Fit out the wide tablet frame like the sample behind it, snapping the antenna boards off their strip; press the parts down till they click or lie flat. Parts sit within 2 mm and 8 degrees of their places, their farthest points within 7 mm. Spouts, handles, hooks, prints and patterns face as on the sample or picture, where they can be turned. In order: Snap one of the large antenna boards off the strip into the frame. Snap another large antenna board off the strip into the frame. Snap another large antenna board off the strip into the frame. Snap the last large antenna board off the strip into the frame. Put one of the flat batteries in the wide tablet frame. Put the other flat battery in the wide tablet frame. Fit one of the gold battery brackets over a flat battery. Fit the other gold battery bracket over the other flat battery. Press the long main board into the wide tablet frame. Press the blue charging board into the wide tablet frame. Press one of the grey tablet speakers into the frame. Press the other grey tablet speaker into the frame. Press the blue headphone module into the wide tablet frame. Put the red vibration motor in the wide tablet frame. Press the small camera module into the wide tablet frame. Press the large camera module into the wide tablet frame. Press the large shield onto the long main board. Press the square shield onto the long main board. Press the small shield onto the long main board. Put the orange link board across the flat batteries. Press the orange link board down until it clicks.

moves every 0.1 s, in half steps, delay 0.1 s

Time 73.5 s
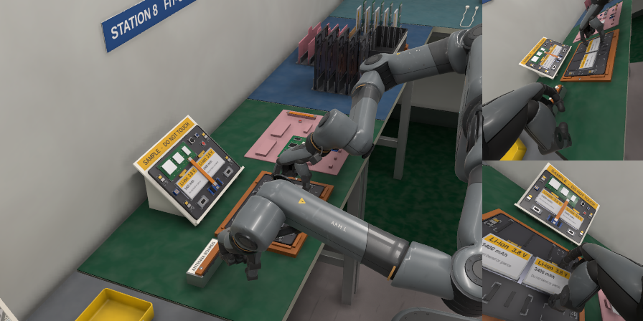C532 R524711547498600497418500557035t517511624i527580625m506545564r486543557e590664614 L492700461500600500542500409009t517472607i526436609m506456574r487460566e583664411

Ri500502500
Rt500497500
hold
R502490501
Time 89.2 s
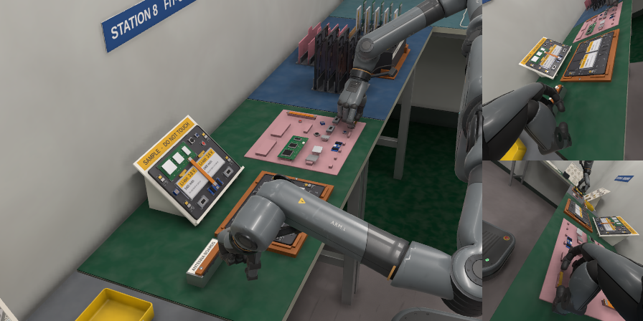C532 R579716635500600500440500420018t517523607i526570609m506543574r487540566e663618647 L492700461500600500542500409009t517472607i526436609m506456574r487460566e583664411

Rt500502500i500497500
Rt500505500i499495500
hold
Ri499495500
Rt500498500i500499500
Rt501501499i500497498m500500499r500500499
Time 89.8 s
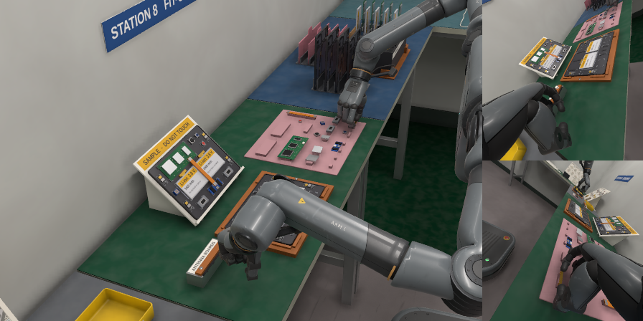C532 R579716635500600500440500420013t517526608i526566609m506543574r487540566e663618646 L492700461500600500542500409009t517472607i526436609m506456574r487460566e583664411

Rt501504498i500495497m500500497r500500497
Rt501505498
Rt500506499i499493498m500500497r500500497
Rm500500497r500500497
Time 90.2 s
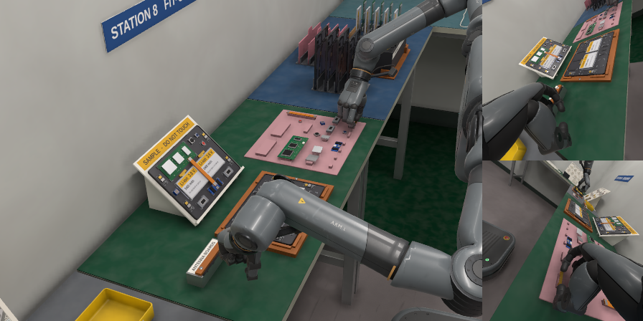C532 R579716635500600500440500420013t517525607i526566609m506543572r487540564e663618646 L492700461500600500542500409009t517472607i526436609m506456574r487460566e583664411

Rt500505498m500500497
Rm500500497r500500497
hold
R500498500m500500497r500501497
